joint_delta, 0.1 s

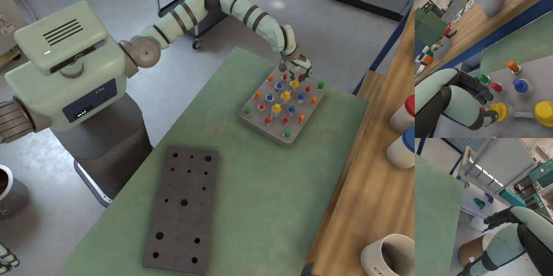R joints 154 95 -91 103 -124 117 -170, 508 -323 335, 0 0 -100, 98 -21 0, 81, tips 13 -10 103, 18 89 104, 3 90 105. L joints 55 112 -43 87 100 -72 78, 529 625 97, 0 0 -100, -63 -77 0, 16, tips 12 -24 104, 20 -51 104, 6 -55 105. Torso joints 100. Base. Camera 845 -125 908, -37 35 -86, 67 74 1

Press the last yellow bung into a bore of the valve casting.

R499501500501500499501500t500500500 L513552514528554460507507t501505500i500492500m500496500 B500500500
